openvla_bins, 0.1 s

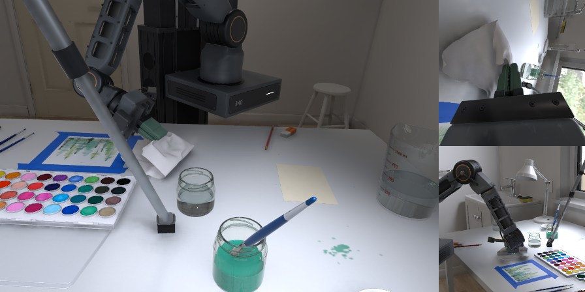R -139 -25 722, 79 61 -5, 50 -69 -53, 2. Camera 358, 5 -90 -43

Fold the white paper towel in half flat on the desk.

129 127 127 124 133 117 9
